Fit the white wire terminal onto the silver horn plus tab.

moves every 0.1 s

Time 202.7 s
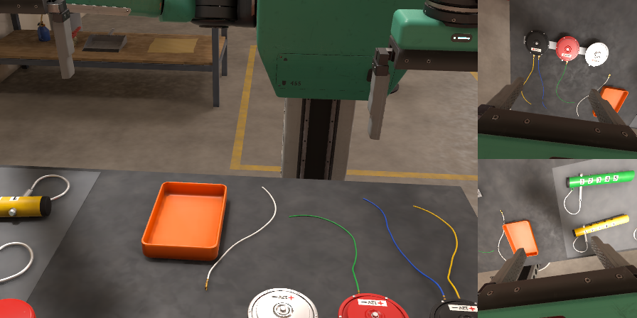C531 R432561409500600500400500507110e397547486 L555566375500600501400500507110e631547413

R501499501500500500495 L501499501
R505503500 L502502500499501501500
R511509498500500500487e502496497 L504508500497503503500e511503501
R521517495e503496495 L507515497494506506500e524502504
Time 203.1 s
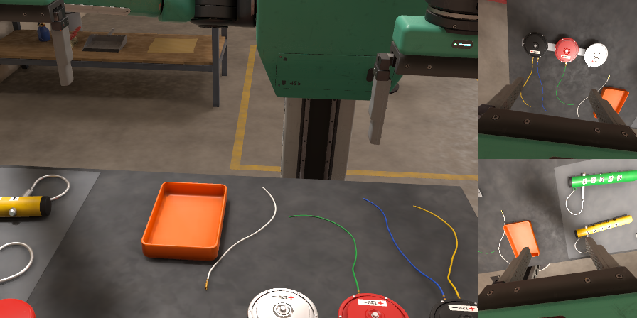C531 R435564408500600500400500507092e397546486 L555569374497600498401497510110e633548414

R530525493500499500487e504500489 L510522495492508508500e532505507
R536532491 L511526494490510510500e534516507
R537534490500499500487 L510528494490510511500e534524508
R537535490 L510527494490510510500e532529509
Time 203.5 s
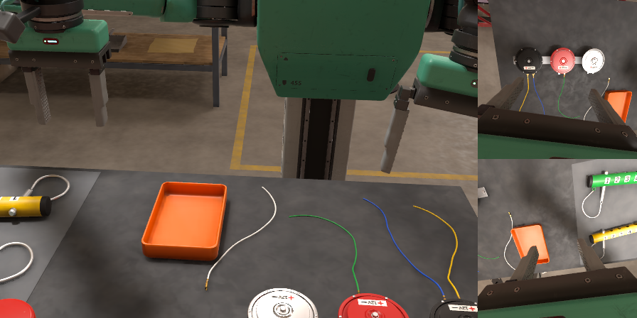C531 R450578404500600500400500506066e399547480 L560580371482597485404486525110e647553417

R537535490500500500487 L509527495490510510500e530529510
R537534490 L509526495490511511500
R537534490499499500487 L510527495490511511500
R537534490 L510526495490510510500
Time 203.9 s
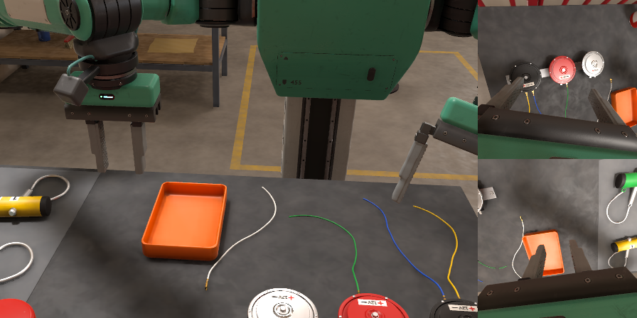C531 R463591400500600500400500505040e404550470 L563590369467591476411478540110e660565422

R537534490500499500492 L510526495489510510500
R537534491 L510526495489510511500
R537534490 L510526495490510511500
R536535490 L509525496491509510500
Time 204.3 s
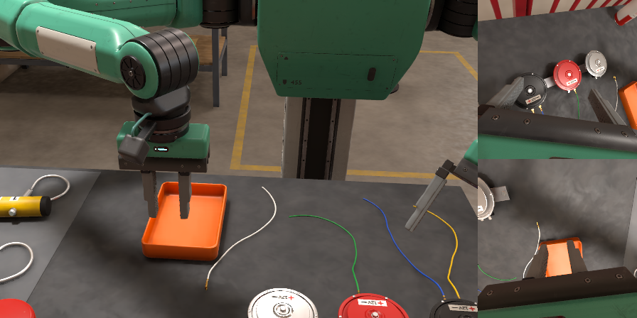C531 R481608395499600501400499504032e411555459 L567603366448579468423473558110e672577431

R534534491e520511475 L508521496491508508500
R530532492499499500500 L506516498493507507500
R525528493 L504510499495505505500
R520525495 L502505500
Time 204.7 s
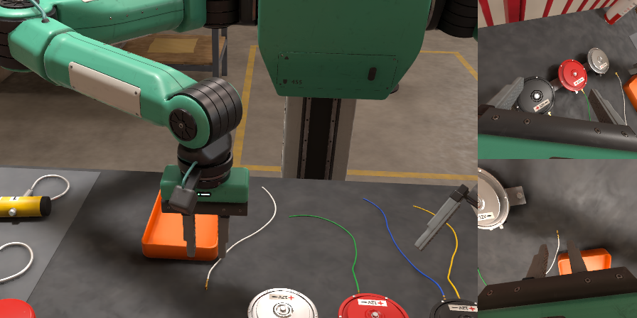C531 R492621391499600500400499504032e419560449 L570609365439572467431472567110e677584437

R515521497 L500501501499501501500
R511515498
R507509499 L500499501
R504505500
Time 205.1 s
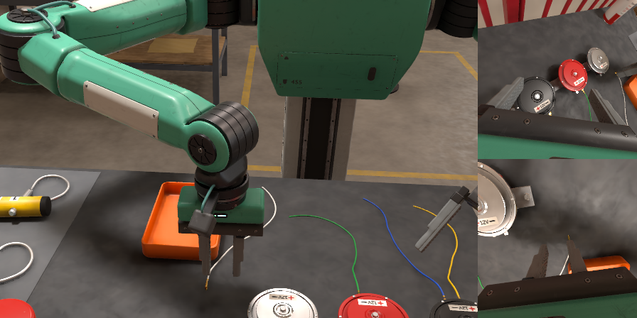C531 R498628390499600500400499504032e423564446 L570610365438571466432472568110e678585437

hold
R500499501
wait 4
R500498501 L499498502
hold
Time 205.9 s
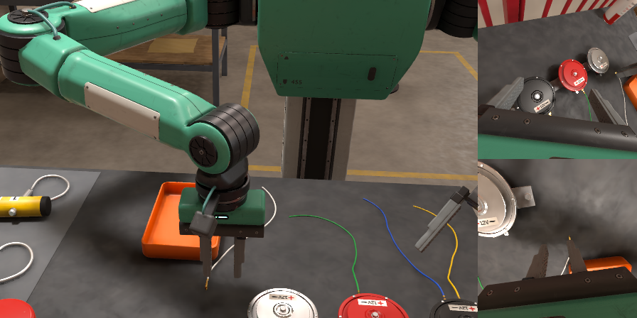C531 R498628390499600500400499504032e423564446 L570610365438571467432472567110e678585437

hold
R500500502
R499505502
R498511501500501499500
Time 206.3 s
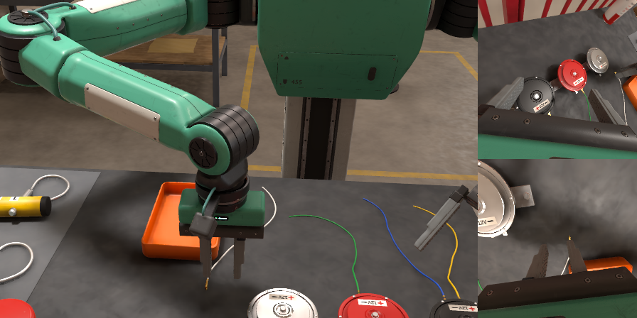C531 R498629390499600500400499504032e423564446 L570610365438571467432472568110e678585437

R498513501
R498512501
R499509501
R500505501
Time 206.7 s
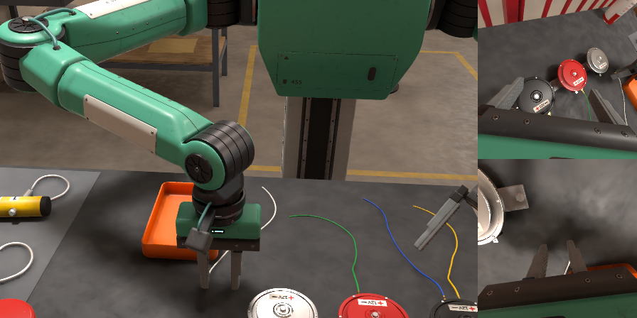C531 R497634390500600500400500505032e423567446 L569610365438571467432472568110e678585437

R500502501
R499501501
R497501501
R496501502
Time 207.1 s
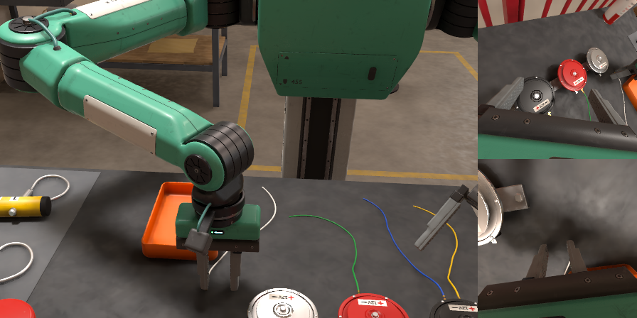C531 R496635390500600500400500505032e422567446 L570610365438571466432472568110e678585437

R495502502501500500500
R495503502
R496503502
R498502501
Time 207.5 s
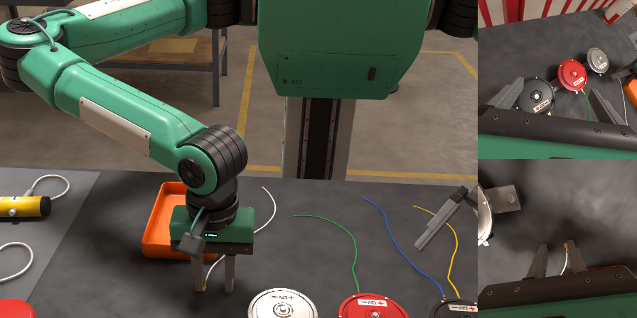C531 R494636390500600501400500505032e422568447 L569610365438571467432472568110e678585437

R499500501
R498499502
R496496505
R493492509
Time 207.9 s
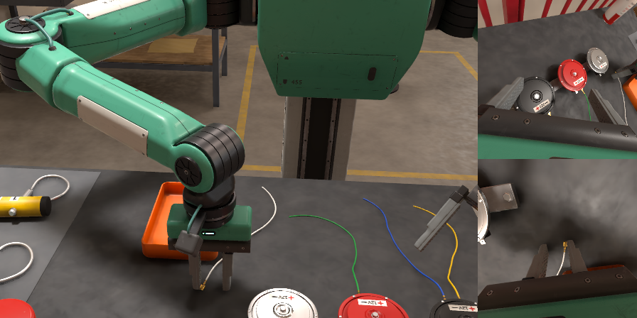C531 R493635391500600501400500505032e421568448 L570610365438571467432472568110e678585437

R491491511
R492493511
R495496507
hold
